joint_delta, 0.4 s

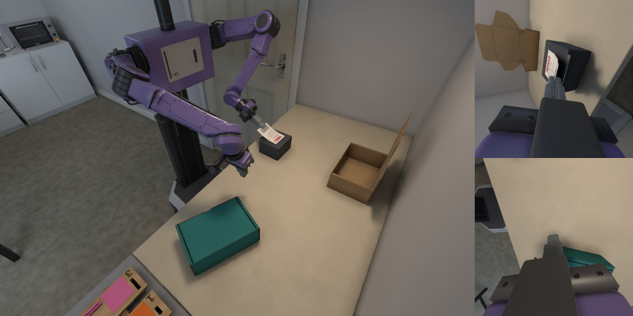R joints 100 20 50 55 -22 -73 -59, 641 -155 141, -2 28 -96, 99 12 2, 0. L joints 109 16 29 129 -133 -99 89, 470 145 110, 86 8 -50, -50 -5 -87, 0. Torso joints 809. Base. Camera 1045 -539 725, -55 49 -68, 70 71 -6

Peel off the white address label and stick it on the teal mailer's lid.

R483466507441519450491500 L619548532582553533436499 B500500500
